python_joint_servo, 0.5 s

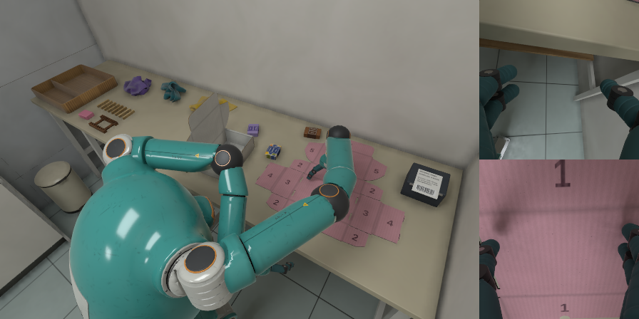R joints 105 35 -84 52 -83 83 -73, 632 -121 35, -1 -1 -100, 36 -93 1, 126, tips 0 -75 146, 12 74 147, -12 74 147. L joints 128 -18 -101 95 -117 93 76, 291 -198 -3, 74 0 -67, 23 -94 25, 89, tips 0 54 145, 12 -52 147, -12 -52 147. Torso joints 438. Base. Camera 31 -475 855, 37 60 -71, 79 -60 -10
right.servo_j([1.827, 0.616, -1.462, 0.911, -1.448, 1.446, -1.267])
right.gripper.move(0.126)
right.move_thumb(0.000, -0.075, 0.146)
right.move_index(0.012, 0.074, 0.147)
right.move_middle(-0.012, 0.074, 0.147)
left.servo_j([2.230, -0.316, -1.767, 1.652, -2.050, 1.622, 1.330])
left.gripper.move(0.089)
left.move_thumb(0.000, 0.054, 0.145)
left.move_index(0.012, -0.052, 0.147)
left.move_middle(-0.012, -0.052, 0.147)
torso.move(0.438)
base.move(0.000, 0.000, 0.000)

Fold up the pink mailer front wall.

right.servo_j([1.782, 0.613, -1.470, 0.926, -1.466, 1.394, -1.261])
left.servo_j([2.230, -0.313, -1.767, 1.652, -2.050, 1.619, 1.326])
left.move_thumb(0.000, 0.054, 0.146)
left.move_index(0.012, -0.053, 0.147)
left.move_middle(-0.012, -0.053, 0.147)
